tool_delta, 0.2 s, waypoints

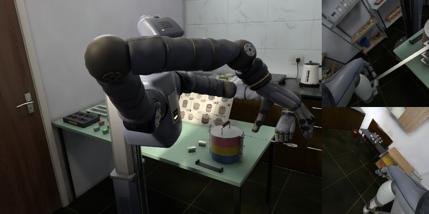R 286 300 616, 0 100 0, 96 0 -28, 96, tips 15 -12 123, 21 106 124, 4 106 125, -13 107 122, -28 104 102. L 514 607 1095, 4 100 6, 60 -7 80, 0, tips 18 -34 107, 19 -54 108, 6 -45 65, -10 -42 58, -21 -41 53. Base. Camera 764, -2 33 94, 100 7 0

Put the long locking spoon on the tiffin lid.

R500500500t500500500 L521500500t500496498i500503498m500500500r500501501l500500500 B500500500
